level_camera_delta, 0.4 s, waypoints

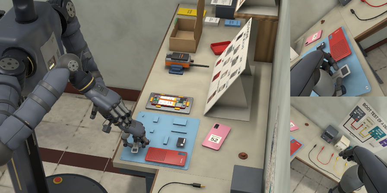R -145 973 1153, 0 100 0, 97 0 -23, 96, tips 15 -12 123, 21 106 124, 4 106 125, -13 107 122, -28 104 102. L -87 1323 1383, 0 100 0, -99 0 11, 9, tips 17 -30 106, 18 -63 108, 6 -43 68, -10 -41 61, -21 -41 55. Base. Camera 1339, -2 61 79, 100 4 0

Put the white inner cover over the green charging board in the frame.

R500500501 L540480645500507500498t500499500i500503499m500500500r500500501l501500500 B500500500
